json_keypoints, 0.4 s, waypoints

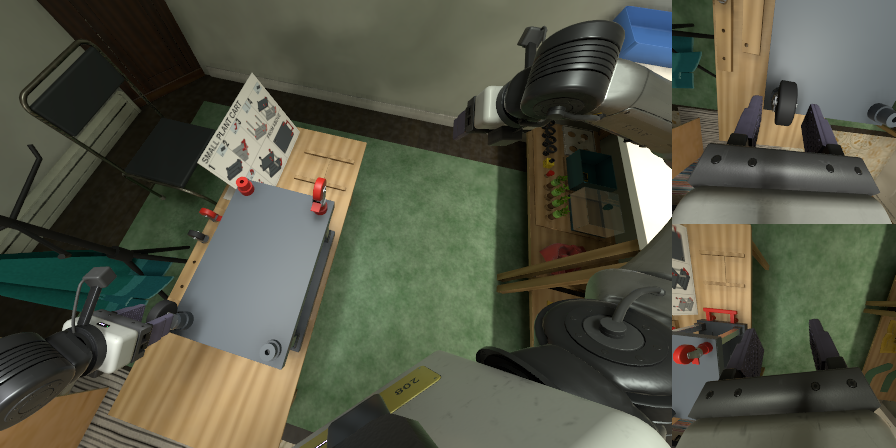R 369 -416 529, 37 -21 -91, -49 -87 0, 58. L 366 284 402, 24 -24 -94, -70 -71 0, 50. Base. Head -29 69. Camera 209 -27 873, 32 -17 -93, -48 -88 0
{"right": {"points": [325.5, -391.3, 637.7, 388.5, -382.5, 528.7, 350.1, -450.1, 528.8]}, "left": {"points": [336.5, 312.8, 514.4, 341.2, 259.1, 401.6, 390.4, 309.3, 401.6]}, "base": [0.0, 0.0, 0.000], "head": [-0.498, 1.200]}

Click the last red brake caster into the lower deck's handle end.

{"right": {"points": [325.6, -391.1, 637.4, 388.5, -382.3, 528.5, 350.2, -449.9, 528.6]}, "left": {"points": [323.4, 325.1, 644.2, 327.8, 271.4, 531.4, 377.0, 321.7, 531.3]}}
